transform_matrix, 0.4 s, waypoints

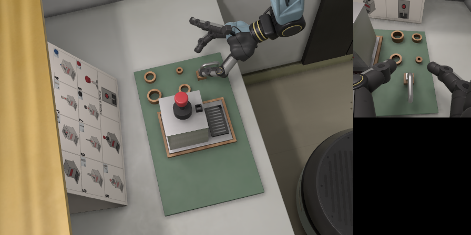R 719 -183 105, 82 16 -55, 22 -97 4, 57, tips 0 -41 176, 30 121 160, 0 39 178, -30 125 157. Camera 670 555 1307, 9 -41 -91, -100 -6 -7
matrix: 0.526 0.219 0.821 0.719 0.157 -0.975 0.160 -0.183 0.836 0.045 -0.548 0.105; gripper: 0.057; thumb: 0.000 -0.041 0.176; index: 0.030 0.121 0.160; middle: 0.000 0.039 0.178; ring: -0.030 0.125 0.157

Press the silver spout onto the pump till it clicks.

matrix: 0.528 0.217 0.821 0.719 0.157 -0.975 0.157 -0.182 0.835 0.046 -0.549 0.097; gripper: 0.047; thumb: 0.000 -0.034 0.176; index: 0.030 0.125 0.156; middle: 0.000 0.033 0.178; ring: -0.030 0.124 0.157
